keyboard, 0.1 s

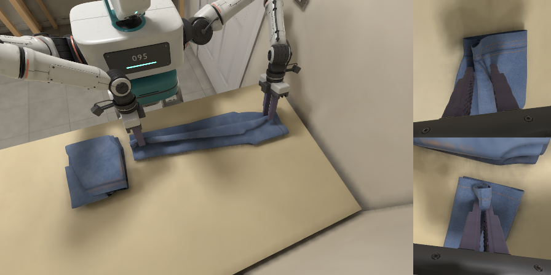R -190 701 336, 9 97 -24, -36 25 90, 6. L 331 703 488, 14 93 -35, 34 -38 -86, 28. Base. Camera 1521, 8 89 46, 100 -9 0

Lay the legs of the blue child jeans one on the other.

R> z2 L> a6 w4 i1
